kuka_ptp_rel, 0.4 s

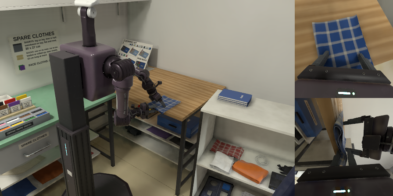R joints 1 -3 -48 65 70 7 -70, 524 -100 809, 94 -35 -3, 3 -1 100, 22. L joints 80 1 -114 67 -39 -25 -48, 600 -88 819, 52 -20 -83, -35 -94 0, 96. Torso joints 750. Base. Camera -749 -1068 1661, 70 57 -43, 64 -77 2

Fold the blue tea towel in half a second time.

R: PTP_REL {A1 -0.04, A2 0.05, A3 -0.03, A4 0.13, A5 0.00, A6 -0.06, A7 -0.07}
R: GRIP(18.5)
